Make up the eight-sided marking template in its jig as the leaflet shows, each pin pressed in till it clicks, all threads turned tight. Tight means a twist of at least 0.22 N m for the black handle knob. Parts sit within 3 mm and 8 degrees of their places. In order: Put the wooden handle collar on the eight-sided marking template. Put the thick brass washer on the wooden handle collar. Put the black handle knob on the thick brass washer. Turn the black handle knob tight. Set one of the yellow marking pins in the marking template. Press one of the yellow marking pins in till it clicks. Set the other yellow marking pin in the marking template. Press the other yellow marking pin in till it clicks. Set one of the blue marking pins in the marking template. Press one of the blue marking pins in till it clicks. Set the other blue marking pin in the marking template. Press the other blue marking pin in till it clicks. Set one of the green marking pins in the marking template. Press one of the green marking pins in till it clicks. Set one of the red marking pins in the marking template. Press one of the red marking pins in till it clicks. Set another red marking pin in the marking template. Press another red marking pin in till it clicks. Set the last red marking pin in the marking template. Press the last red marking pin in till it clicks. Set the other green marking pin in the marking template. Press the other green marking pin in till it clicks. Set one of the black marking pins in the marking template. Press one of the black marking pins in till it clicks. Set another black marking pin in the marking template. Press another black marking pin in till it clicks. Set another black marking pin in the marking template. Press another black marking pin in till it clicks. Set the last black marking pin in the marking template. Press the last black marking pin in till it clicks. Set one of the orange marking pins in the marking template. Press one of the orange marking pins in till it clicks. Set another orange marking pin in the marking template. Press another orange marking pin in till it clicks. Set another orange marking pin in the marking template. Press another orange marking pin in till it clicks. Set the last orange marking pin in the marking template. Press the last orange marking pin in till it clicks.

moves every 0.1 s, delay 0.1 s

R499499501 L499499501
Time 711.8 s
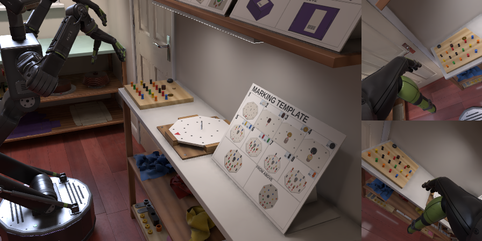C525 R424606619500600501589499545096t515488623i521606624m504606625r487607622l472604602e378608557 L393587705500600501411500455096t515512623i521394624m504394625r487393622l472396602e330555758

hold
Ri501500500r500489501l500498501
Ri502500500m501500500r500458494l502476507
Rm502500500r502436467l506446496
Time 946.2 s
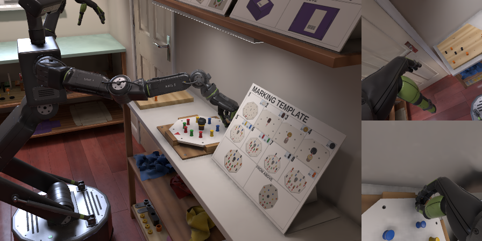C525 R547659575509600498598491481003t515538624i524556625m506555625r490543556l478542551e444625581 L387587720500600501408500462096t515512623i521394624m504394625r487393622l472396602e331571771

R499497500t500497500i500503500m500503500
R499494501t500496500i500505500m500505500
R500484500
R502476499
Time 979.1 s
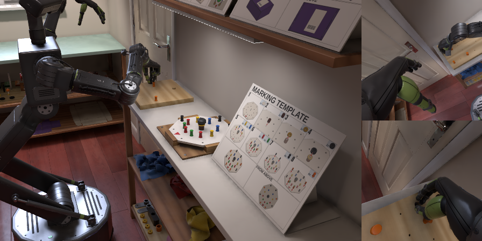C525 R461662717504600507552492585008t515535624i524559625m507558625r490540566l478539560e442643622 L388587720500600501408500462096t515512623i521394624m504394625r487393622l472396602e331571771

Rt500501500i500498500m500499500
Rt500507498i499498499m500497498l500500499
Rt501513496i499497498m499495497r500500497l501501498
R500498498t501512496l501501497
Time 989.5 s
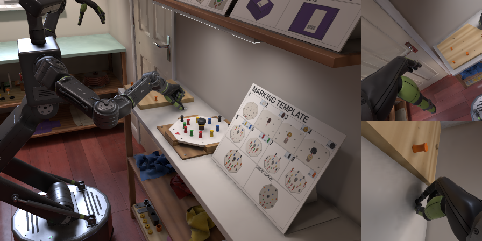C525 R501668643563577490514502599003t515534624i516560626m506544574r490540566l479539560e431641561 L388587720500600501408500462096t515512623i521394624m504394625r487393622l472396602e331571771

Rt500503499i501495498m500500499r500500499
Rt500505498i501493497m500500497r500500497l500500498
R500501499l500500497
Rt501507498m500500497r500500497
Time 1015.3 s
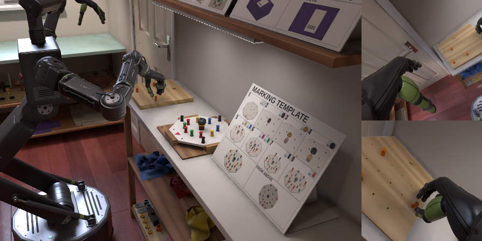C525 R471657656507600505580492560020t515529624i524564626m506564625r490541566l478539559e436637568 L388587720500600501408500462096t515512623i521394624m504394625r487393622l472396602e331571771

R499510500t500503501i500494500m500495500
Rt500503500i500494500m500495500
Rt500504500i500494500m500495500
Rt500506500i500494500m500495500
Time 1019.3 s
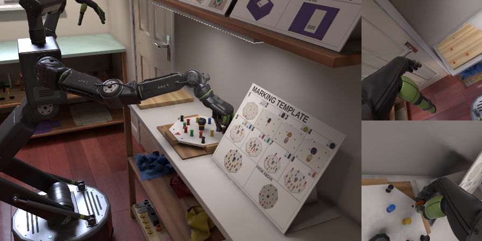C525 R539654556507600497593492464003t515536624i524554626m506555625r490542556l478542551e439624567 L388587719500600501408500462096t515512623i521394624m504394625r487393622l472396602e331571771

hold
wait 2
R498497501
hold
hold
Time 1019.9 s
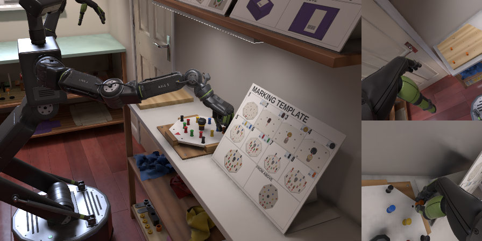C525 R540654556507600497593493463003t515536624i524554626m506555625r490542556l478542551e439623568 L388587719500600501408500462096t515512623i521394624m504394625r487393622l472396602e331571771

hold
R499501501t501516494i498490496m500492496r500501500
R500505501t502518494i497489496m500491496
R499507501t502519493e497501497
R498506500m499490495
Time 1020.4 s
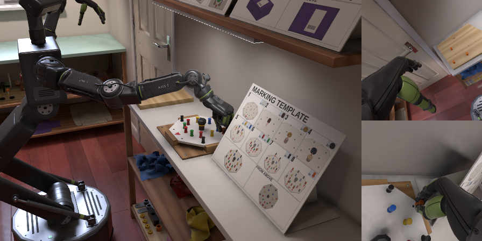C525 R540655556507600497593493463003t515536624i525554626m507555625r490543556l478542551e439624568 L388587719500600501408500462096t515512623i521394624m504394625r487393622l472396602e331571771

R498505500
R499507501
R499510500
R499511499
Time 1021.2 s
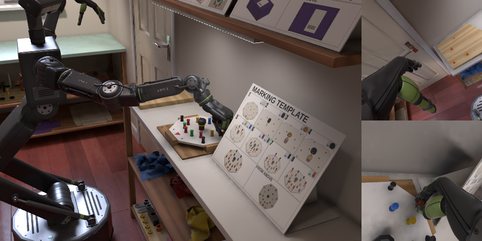C525 R539659556508600497593492464002t515537624i524554626m506555625r490543556l478542551e438625567 L387587720500600501408500462096t515512623i521394624m504394625r487393622l472396602e331571771

R499500500t500505499i499497499m500498499
R499498501t500499500i500501500m500501500
R499495501t500497500i500503500m500503500
R500486499t500495500i500505500m500505500
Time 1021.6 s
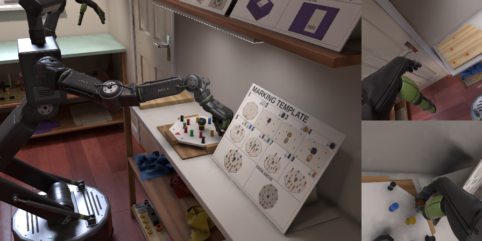C525 R540658556507600497593492463005t515535624i524555626m506556625r490543556l478542551e438625567 L388587719500600501408500462096t515512623i521394624m504394625r487393622l472396602e331571771

R501477498t500494499i500509499m500506499r500498503l500498504
R500481499t500495500i499507499m500505500l500499503
Rt500499500i500504500r500498507l501498506
Rt500502500r500500504l501500503
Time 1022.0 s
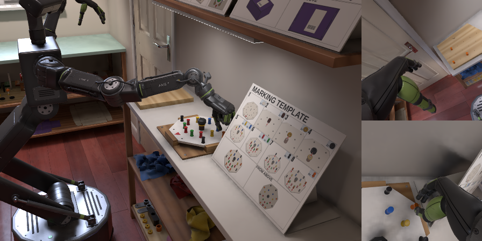C525 R540652555507600498593493463018t515529624i524562625m506562625r490542558l478540553e439621569 L388587720500600501408500462096t515512623i521394624m504394625r487393622l472396602e331571771

Ri500499500r500499503l500500503
Rt500502500r500500502l500500502
Rr500500502
R498498501t500504500i500495500m500495500r500500503l501499502
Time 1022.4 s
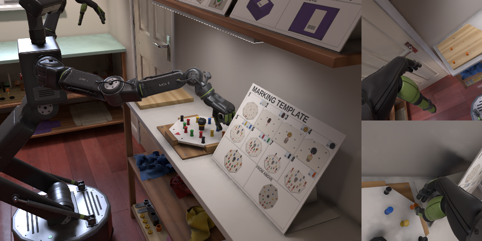C525 R540652555507600497593493463016t515531624i524563625m506563625r490541563l478540558e440621569 L388587719500600501408500462096t515512623i521394624m504394625r487393622l472396602e331571771

R498499501
Rt500504500i500495500m500495500
Rt500504500i500495500m500495500
R499500501i500495500m500495500
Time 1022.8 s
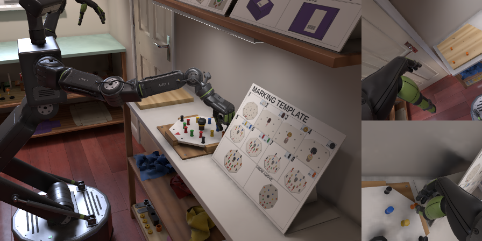C525 R540653555507600497593493463007t515535624i524558625m506558625r490540566l479539559e439622568 L388587719500600501408500462096t515512623i521394624m504394625r487393622l472396602e331571771

R499502501t500504500i500495500m500495500
R499505500t500504500i500495500m500495500
R498508500t500504500
R498512499t500503501
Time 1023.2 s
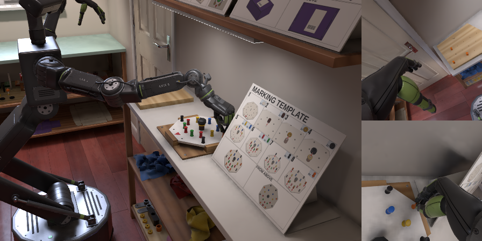C525 R540654555507600498593492464000t515540624i524552626m506552626r490540566l479539559e439622569 L388587720500600501408500462096t515512623i521394624m504394625r487393622l472396602e331571771

R499518498t500501500i499498499m500497499
R500520497t500502499i499497499m500496498r500500498l500500498
R501519497r500500497
Rt500502500i499495499m500495498l500500497
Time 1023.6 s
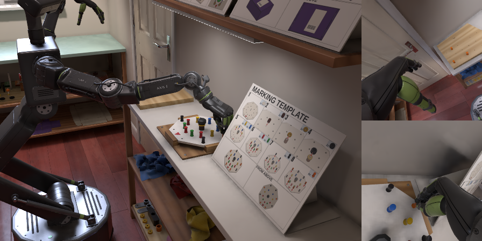C525 R539656556509600498593491464000t515543623i524552626m507552626r490540565l479539558e439624568 L387587720500600501408500462096t515512623i521394624m504394625r487393622l472396602e331571771

Rr500500497
Rt500502500r500501498l500501498
R501509498t500500499i499498499m499496498
R501496500t500494500i500504500m499503498r500500502l501500501
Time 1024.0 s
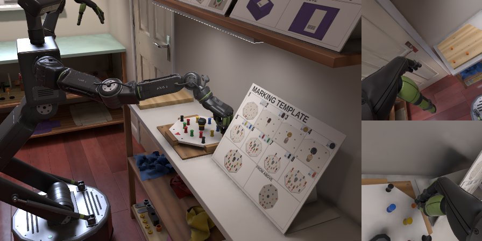C525 R539655555509600498593491464000t515543624i524550626m507553627r490541561l478540556e439624568 L387587720500600501408500462096t515512623i521394624m504394625r487393622l472396602e331571771

R499486504500499501500t500488501i501513501m500510499r500499503l500500502
R494478510500497500500t500487501i501515501m500514500r500498503
R484478520500496499500i500513499r500500502l500500502
R474482533500493499500r500500502
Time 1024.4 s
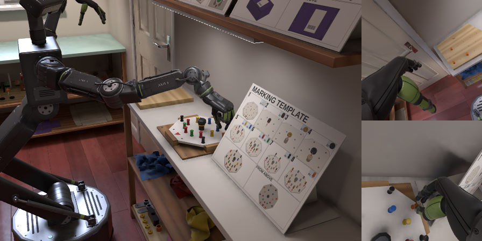C525 R539650558507600498594493466015t515531624i524561626m506563625r490540564l478540557e438623567 L388587719499600501408500462096t515512623i521394624m504394625r487393622l472396602e331571771

R468490540500491500500e483505474
R466496544500490501500l500500501
R465499546501488501500
R465500547501487501500
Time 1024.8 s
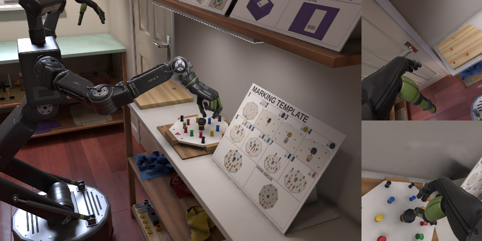C525 R525647575508600498597492479022t515528625i524565625m506566626r490540566l478540559e431625556 L388587719500600501408500462096t515512623i521394624m504394625r487393622l472396602e331571771

R465501546501486501500
R466501546501485500500
R466501546501485500500
R465501546500485501500
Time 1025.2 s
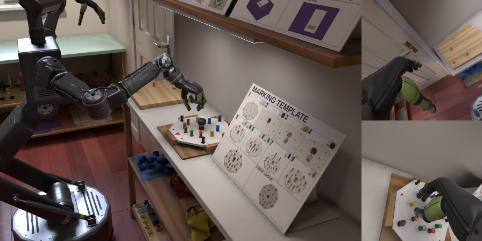C525 R511647595509600500600491499022t515528625i524565625m506566626r490540566l478540559e426627551 L388587719500600501408500462096t515512623i521394624m504394625r487393622l472396602e331571771

R465501546500484501500
R466501547501483501500
R467501546501483500500e504501505
R466501546500484500500e505501505
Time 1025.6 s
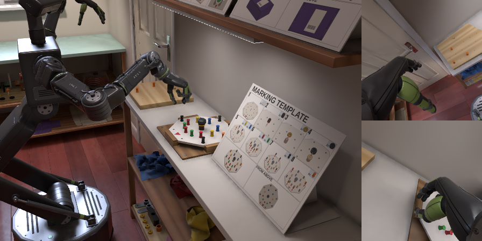C525 R497649615508600502597492523022t515528625i524565625m506566626r490540566l478540559e426628551 L388587719500600501408500462096t515512623i521394624m504394625r487393622l472396602e331571771

R466500545500484500500
R466501545501484501500
R467501545501484501500
R467501545500484500500
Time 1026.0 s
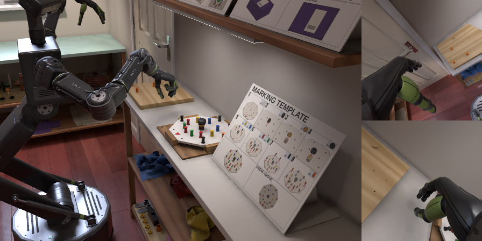C525 R483649634507600504589492545022t515528625i524565625m506566626r490540566l478540559e429630554 L388587720500600501408500462096t515512623i521394624m504394625r487393622l472396602e331571771

R466500545500485500500
R466500545500485500500
R466501545501486500500
R467502545501487500500
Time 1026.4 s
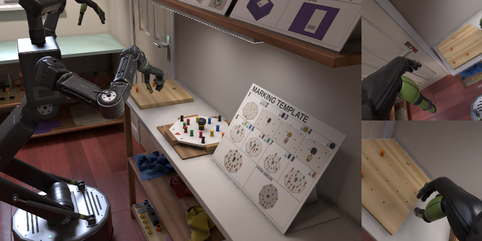C525 R468650654506600505576492564022t515528625i524565625m506566626r490540566l478540559e435633564 L388587720500600501408500462096t515512623i521394624m504394625r487393622l472396602e331571771

R467502545500488500500e516504535
R466502545500489500500
R468503542500490500500
R470505539501492500500
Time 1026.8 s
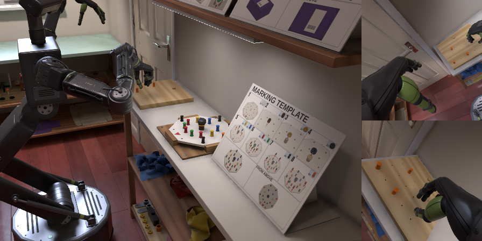C525 R454652673506600506564492576022t515528625i524565625m506566626r490540566l478540559e442635580 L388587720500600501408500462096t515512623i521394624m504394625r487393622l472396602e331571771

R477507531501494500500
R485510518
R493509508500499501500
hold
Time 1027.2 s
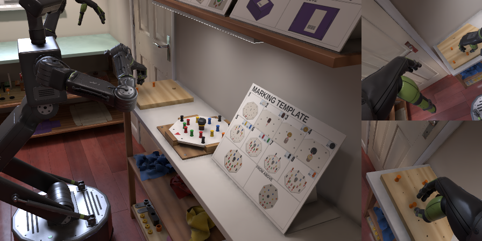C525 R446656685505600507558492581022t515528625i524565625m506566626r490540566l478540559e445638592 L388587720500600501408500462096t515512623i521394624m504394625r487393622l472396602e331571771

R499500499
hold
hold
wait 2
R500500498
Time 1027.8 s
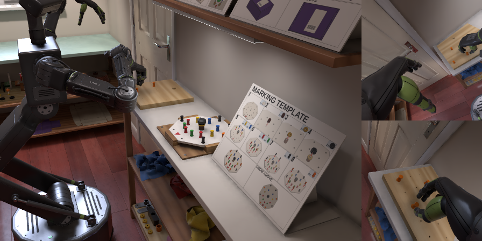C525 R445656685504600507558492581022t515528625i524565625m506566626r490540566l478540559e444639593 L388587720500600501408500462096t515512623i521394624m504394625r487393622l472396602e331571771

hold
hold
hold
R499506500t500506500i500495500m500494500
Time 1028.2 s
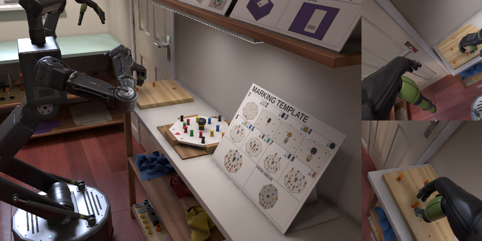C525 R446656685504600507558492581022t515528625i524565625m506566626r490540566l478540559e444639592 L388587720500600501408500462096t515512623i521394624m504394625r487393622l472396602e331571771

R499513501
R499513500t500506500i500495500m500494500
R500509499t500505500i500495500m500494500
R499505499t500505500i500495500m500494500
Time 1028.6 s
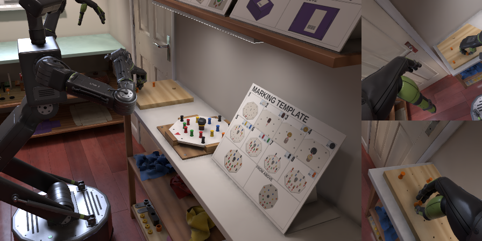C525 R446661685504600507558492581011t515534625i524560625m506559626r490540566l478540559e443642592 L388587720500600501408500462096t515512623i521394624m504394625r487393622l472396602e331571771

Rt500505500i500495500m500494500
Rt500503499i500498499m500498499
Rt501508497i499497499m500497498r500500499l501500499
Rt501514494i498495497m499495496r500500497l501500497
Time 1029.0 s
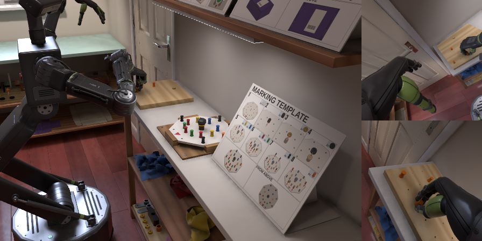C525 R446662685504600507558492581006t515535625i524557626m506556626r490540566l478540559e443642592 L388587720500600501408500462096t515512623i521394624m504394625r487393622l472396602e331571771

Rt502515494i498493497m499493496
R500497500t501514495i498492497r500500497
R500488499r500500497l500500498
R500479499l500500498
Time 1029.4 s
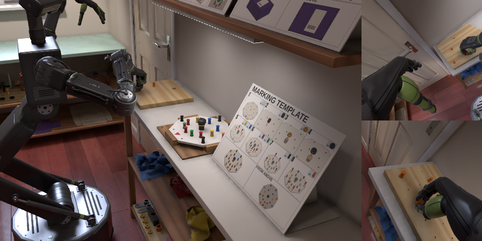C525 R446661685504600506558492581003t515538624i523558625m506555625r490540563l479540556e443642592 L388587720500600501408500462096t515512623i521394624m504394625r487393622l472396602e331571771

R502476496i499491497m500495498r500500497l500501498
R507478491500502499500i498489496m501499500r500500497l500501498
R518483479500504500500
R528488468500506500500m500501501r500501498l500501498e495491468
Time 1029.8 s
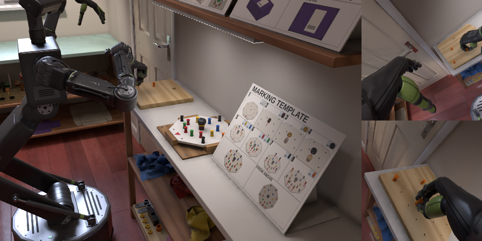C525 R448652683505600507560492580000t514540623i525559626m506550623r491540559l479541554e445638592 L388587720500600501408500462096t515512623i521394624m504394625r487393622l472396602e331571771

R534494460500508500500i498490497l500501498e491492462
R537497458500510500500e489494462
R538498457500511500500t502509497i497489496m501502501r499501499
R537498457500512500500t502506498m501503501l500500499
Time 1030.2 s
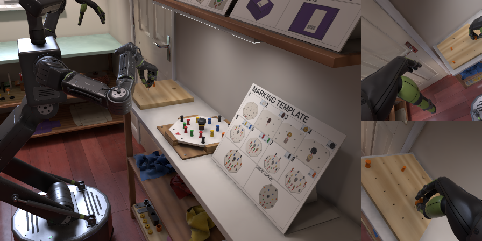C525 R463650666505600506569492572000t514540623i525559626m505551624r491541558l478542552e441635577 L388587720500600501408500462096t515512623i521394624m504394625r487393622l472396602e331571771

R537498458500512500500r499501499
R537499458499513500500i498491497r500501499
R537498458499513500500m500503502
R537498458500513499500
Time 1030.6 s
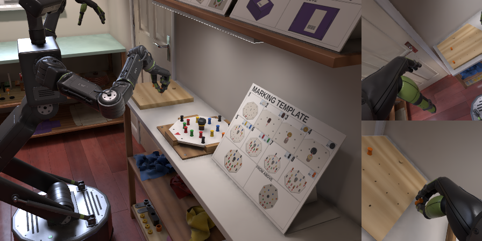C525 R480649647506600505581492558001t515540623i525559626m506551623r490542556l478542551e436633565 L388587720500600501408500462096t515512623i521394624m504394625r487393622l472396602e331571771

R537499458500513499500i497488496r500501499
R537499458500513500500
R537499459499513500500e494493490
R538498459499512499500t503508497i497488495
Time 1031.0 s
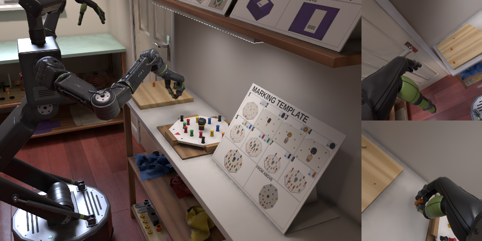C525 R496649629506600504591493541000t514540623i525559626m506551624r490543556l478542551e432631558 L388587720500600501408500462096t515512623i521394624m504394625r487393622l472396602e331571771

R538498459500511499500t503510497i497487495m501502501
R537500459500510499500t503508497i497488495
R534502462499508499500t503510497i497489496
R529504467499506500500i497488495m500502501
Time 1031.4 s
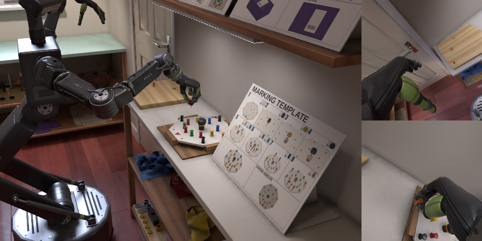C525 R512650611507600503596492526000t515540623i525559626m506551624r490543556l478542551e431629557 L388587720500600501408500462096t515512623i521394624m504394625r487393622l472396602e331571771

R519507478500504500500
R509510489500502499500
R502507497t503508497i497489496m500503502
Rt503506498i497490497
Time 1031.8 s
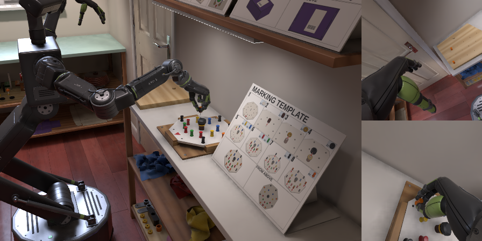C525 R520654602507600502597492521000t515540623i525559626m506551624r490543556l478542551e432630558 L388587719500600501408500462096t515512623i521394624m504394625r487393622l472396602e331571771

hold
Ri497489496
hold
hold
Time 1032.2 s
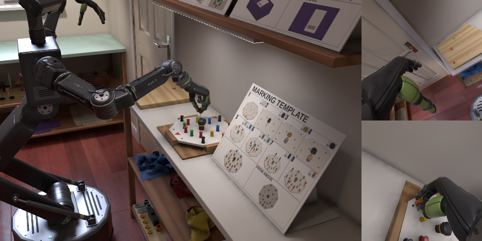C525 R520654603508600502597492521001t515540623i525559626m506552624r490543556l478542551e431630557 L388587720500600501408500462096t515512623i521394624m504394625r487393622l472396602e331571771

hold
R498498501
hold
hold
hold
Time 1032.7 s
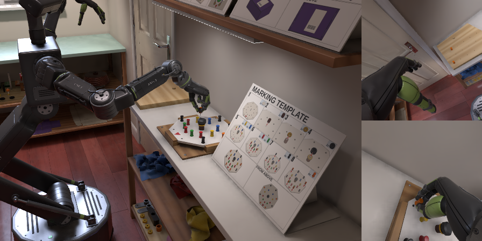C525 R520654603508600502597492521001t515540623i525559626m506551624r490543556l478542551e431630557 L388587719500600501408500462096t515512623i521394624m504394625r487393622l472396602e331571771

R499501500t503509497i496487495m501502501
R500504500t503510497
R499506499i496486495
R498506500
R498506500
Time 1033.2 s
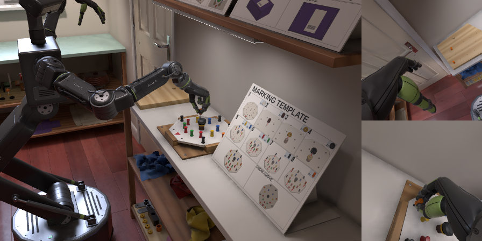C525 R520656602508600502597492521001t515539624i524559626m506551624r490543556l478542551e431631557 L388587720500600501408500462096t515512623i521394624m504394625r487393622l472396602e331571771

R499508499
R499510499t503511496i497485494
R499510499t503513495i497484493
Rt503515494i497483493m500502501
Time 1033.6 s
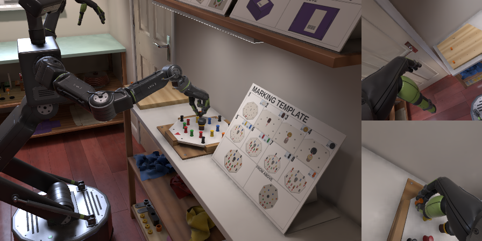C525 R520658602509600502597491521000t515540624i524559626m506551624r490543556l478542551e430631556 L388587720500600501408500462096t515512623i521394624m504394625r487393622l472396602e331571771

Rt503516494i497485494m500501501
hold
Ri496484493
Rt503511496i497487495
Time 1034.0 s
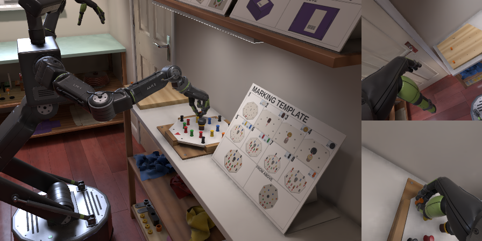C525 R520658602509600502597491521000t515540623i525559626m506551624r490543556l478542551e430632556 L387587720500600501408500462096t515512623i521394624m504394625r487393622l472396602e331571771

R499503500t501504499i499496499m500501500
R499499500t500499500i500501500
R500497501t500497500i500503500m500503500
R500495501t500495500i500504500m500506500
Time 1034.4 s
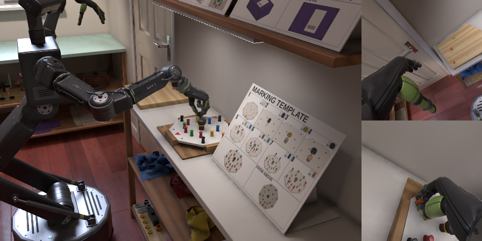C525 R520658602508600502597491521001t515540624i525560626m506551624r490543556l478542551e430632556 L388587720500600501408500462096t515512623i521394624m504394625r487393622l472396602e331571771

R502485502t500493500i499504499m500511501r500500503l500499504
R504477503m500512501r500499503l500499503
R502482503t500496501i499499500m500507502r500498507l501498506
Rm500502501r500499503l500500503
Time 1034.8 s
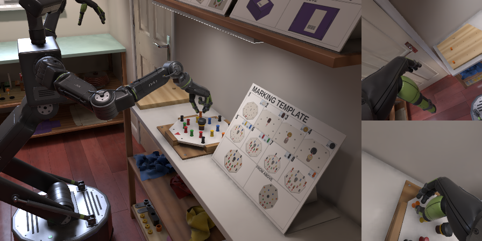C525 R521653602508600502597492521015t515533624i524565625m506561624r490542558l478541553e432630558 L388587719500600501408500462096t515512623i521394624m504394625r487393622l472396602e331571771

Rl500500503
Rr500500502l500500502
hold
hold
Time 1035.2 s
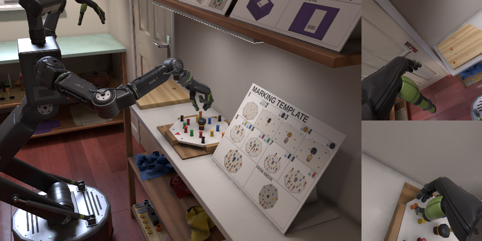C525 R521652603508600502597492521017t515531625i524563626m506563625r490541562l478540557e432630559 L388587719500600501408500462096t515512623i521394624m504394625r487393622l472396602e331571771

Rt500505500i500494500m501495500r500499503l501499502
R499499500
Rt500505500i500493500m500495500
Rt500505500i500493500m500494500
Rt500505500i500493500m500494500
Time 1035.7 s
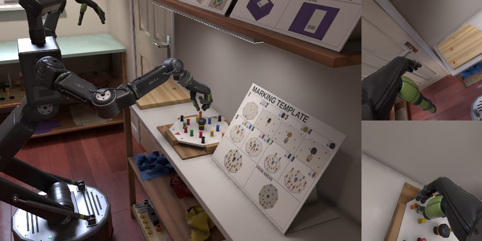C525 R521652603508600502597492521007t515536625i524557626m507558626r490540566l479539560e432630559 L388587720500600501408500462096t515512623i521394624m504394625r487393622l472396602e331571771

Rt500505500m500494500
Rt500503500m500499500
Rt500505498i499496498m500497498r500500499l500500499
R498500500i499497499m500497499r500501498l500500498
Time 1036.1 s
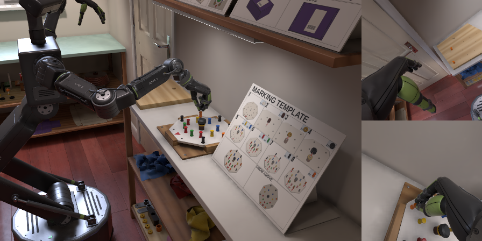C525 R521652603508600502597492521000t515540625i524551626m506552626r490540566l479539560e432630559 L388587720500600501408500462096t515512623i521394624m504394625r487393622l472396602e331571771

R498503500t501505498r500500497l500500497
R499506500t501504499r500500497
R500509500r500500497l501501498
R499512500r500501498
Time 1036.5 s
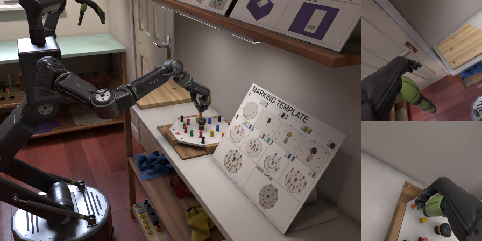C525 R521654603508600502597492521000t515541624i524550626m507551625r490540563l479539557e432630558 L388587719500600501408500462096t515512623i521394624m504394625r487393622l472396602e331571771

R499518499i499496499l500501499
R500519500
Rl500500499
R500517499
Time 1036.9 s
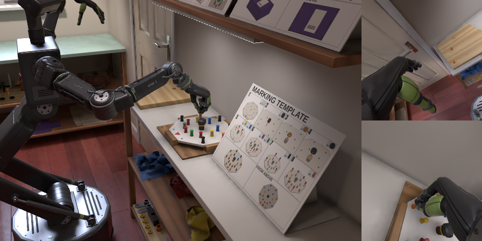C525 R521655602510599503597490521000t515541624i523549625m507550624r490541561l479540556e431631558 L387587720500600501408500462096t515512623i521394624m504394625r487393622l472396602e331571771

hold
hold
R500504500t501503499i500499499m500501500
R500492502t500496500i501506501m500506501r500500502l500500502e504493503
R497485509500499501500t500489500i501510500m500512500l500499503
